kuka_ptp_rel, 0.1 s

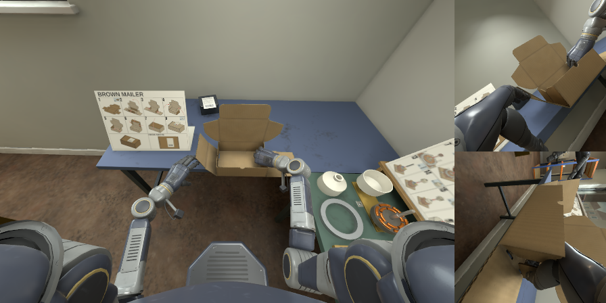R joints 5 8 5 88 47 -58 -121, 554 -172 803, 75 -11 -65, 15 99 1, 0, tips 7 36 124, 22 48 125, 5 49 123, -12 49 123, -28 49 109. L joints -9 -22 19 106 84 -38 -83, 437 149 848, 59 -31 -74, -65 37 -67, 96, tips 15 12 123, 20 -101 126, 4 -107 125, -12 -107 122, -28 -103 103. Torso joints 579. Base. Head 0 53. Camera 103 1 1433, 61 0 -79, 0 -100 0

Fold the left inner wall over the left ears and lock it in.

R: GRIP(0.1)
L: PTP_REL {A1 -1.28, A2 3.78, A3 1.48, A4 0.95, A5 -5.69, A6 -6.25, A7 5.45}
L: SET_thumb({thumb_x 0.0, thumb_y -4.0, thumb_z 0.8})
L: SET_index({index_x 0.4, index_y 3.2, index_z 1.0})
L: SET_middle({middle_x 0.0, middle_y 4.4, middle_z -0.6})
L: SET_ring({ring_x -0.1, ring_y 4.3, ring_z 0.4})
L: SET_little({little_x 0.1, little_y 2.0, little_z 0.8})
